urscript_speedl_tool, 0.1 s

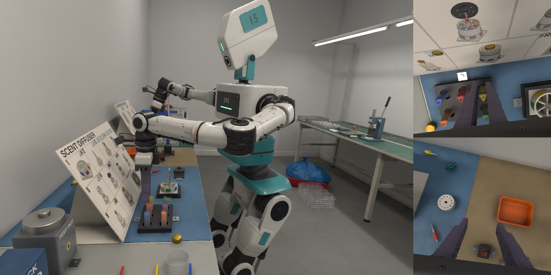R -307 270 1225, -38 92 -7, -18 0 98, 60. L -185 393 729, 0 100 0, -11 0 99, 16. Base. Camera 449, 1 24 97, 100 -5 0

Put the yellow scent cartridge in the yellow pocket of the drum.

speedl(in_tool([0.000, 0.000, 0.000, 0.00, 0.00, 0.00]), a=5) # right
rq_move(136) # right
speedl(in_tool([-0.022, 0.077, -0.128, 0.00, 0.00, -0.39]), a=5) # left
rq_move(255) # left
set_base([0.000, 0.000, 0.00])
